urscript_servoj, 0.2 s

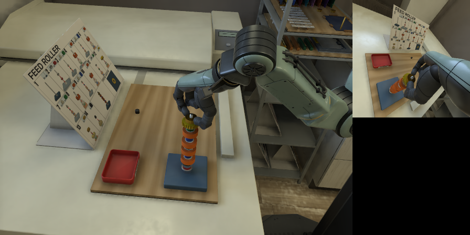R joints -13 14 116 -37 -111 51, 573 1 216, 0 1 -100, 54 -84 0, 12, tips 22 35 128, 24 77 131, 8 54 76, -14 51 67. Torso joints 830. Base. Camera 660 531 663, -7 -77 -64, -100 6 3
servoj([-0.2219, 0.2396, 2.0229, -0.6439, -1.9291, 0.8892])
rq_move(230)
set_thumb([0.022, 0.035, 0.128])
set_index([0.024, 0.077, 0.131])
set_middle([0.008, 0.054, 0.076])
set_ring([-0.014, 0.051, 0.067])
set_torso([0.830])
set_base([0.000, 0.000, 0.0000])

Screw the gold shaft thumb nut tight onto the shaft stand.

servoj([-0.2163, 0.2388, 2.0232, -0.6271, -1.9105, 0.8626])
rq_move(238)
set_thumb([0.022, 0.036, 0.128])
set_index([0.024, 0.074, 0.130])
set_base([0.000, 0.000, -0.0002])
